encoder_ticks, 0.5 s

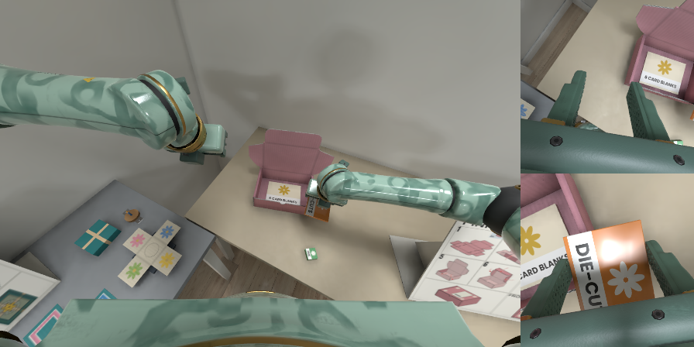R joints 63 45 -90 117 69 -100 128, 429 -207 109, 35 -13 -93, -35 -94 0, 78. L joints 105 39 -94 134 99 -105 125, 419 121 340, 53 -4 -85, -8 -100 -1, 44. Torso joints 406. Base. Head 0 52. Camera 120 0 637, 62 0 -79, 1 -100 0
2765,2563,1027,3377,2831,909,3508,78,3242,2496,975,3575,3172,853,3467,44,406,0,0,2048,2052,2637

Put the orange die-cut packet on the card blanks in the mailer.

2800,2339,1031,3156,2842,954,3377,72,3242,2495,974,3575,3171,854,3468,44,407,0,0,2048,2052,2637
